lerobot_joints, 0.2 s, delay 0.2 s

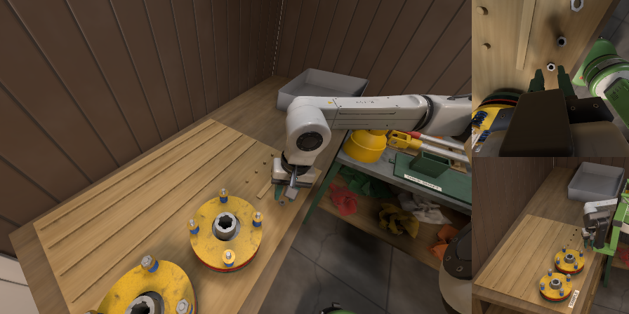R joints 102 84 -101 132 -102 85 -89, 559 -177 877, 0 0 -100, -87 -49 0, 29. Torso joints 377. Base. Camera 493 130 1302, 44 -56 -70, -79 -62 0
{"j1.pos": 101.8, "j2.pos": 84.4, "j3.pos": -101.0, "j4.pos": 131.6, "j5.pos": -101.6, "j6.pos": 85.4, "j7.pos": -88.7, "grip.pos": 31, "t1.pos": 376.6, "forward.pos": 0.0, "left.pos": 0.0, "turn_left.pos": 0.0}

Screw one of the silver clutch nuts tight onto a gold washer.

{"j1.pos": 101.9, "j2.pos": 84.1, "j3.pos": -101.6, "j4.pos": 131.3, "j5.pos": -102.0, "j6.pos": 85.1, "j7.pos": -88.8, "grip.pos": 31, "t1.pos": 376.5, "forward.pos": 0.1, "left.pos": 0.0, "turn_left.pos": 0.0}
